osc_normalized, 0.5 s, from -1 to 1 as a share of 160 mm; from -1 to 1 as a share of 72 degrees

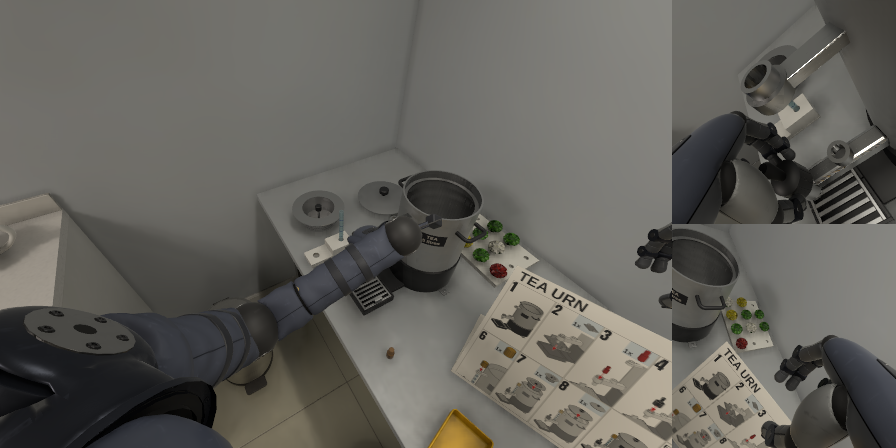R 501 -200 452, 0 0 -100, 98 18 0, 41, tips 15 19 124, 23 75 126, 6 74 126, -10 40 66, -22 39 60. L 572 203 158, 0 0 -100, -54 -84 0, 35, tips 16 -22 124, 24 -72 126, 6 -71 126, -10 -41 57, -22 -42 52. Base. Camera 120 40 763, 61 35 -71, 50 -87 0

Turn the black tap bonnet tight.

[0.000, 0.000, 0.000, 0.000, 0.000, 0.000, 0.15, 0.000, 0.000, 0.000, 0.000, 0.000, 0.000, 0.000, 0.000, 0.000, 0.000, 0.000, 0.000, 0.000, 0.000, 0.000, 0.001, 0.003, -0.006, -0.002, 0.004, -0.165, 0.66, -0.004, -0.032, 0.001, -0.005, 0.053, -0.004, 0.005, 0.040, -0.003, -0.003, 0.011, 0.051, 0.000, 0.010, 0.042, 0.000, 0.000, 0.000]
